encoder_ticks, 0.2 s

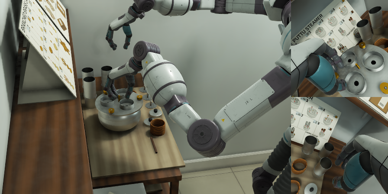R joints 77 53 -59 95 55 -69 34, 800 -325 275, -1 0 -100, 100 6 -1, 32, tips 21 31 153, 34 84 155, 9 84 154. L joints 61 22 -50 102 24 -90 48, 741 9 199, -1 -1 -100, -100 4 1, 32, tips 22 -32 153, 34 -84 154, 9 -84 154. Torso joints 539. Base. Camera 452 1608 1174, 10 -85 -52, -99 -12 1
2922,2657,1380,3125,2676,1258,2436,32,21,31,153,34,84,155,9,84,154,2745,2302,1481,3203,2322,1023,2600,32,22,-32,153,34,-84,154,9,-84,154,539,0,0,2048

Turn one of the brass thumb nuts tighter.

2921,2656,1379,3124,2676,1259,2436,32,21,31,153,34,84,155,9,84,154,2746,2272,1481,3176,2241,943,2719,32,22,-32,153,34,-85,154,9,-84,155,540,0,0,2048
